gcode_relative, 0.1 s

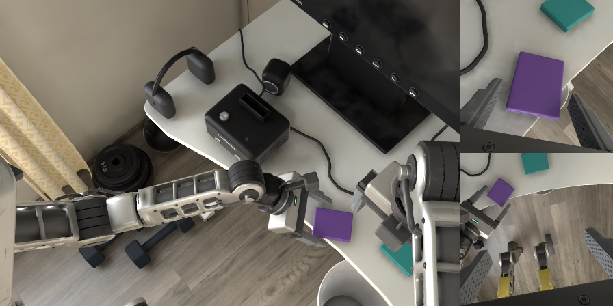R 514 -174 330, 0 0 -100, 0 -100 0, 110. L 553 -50 19, 43 -56 -71, -79 -61 0, 78. Camera 266 -195 977, 24 36 -90, 75 -66 -6

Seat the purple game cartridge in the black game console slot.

G4 P0
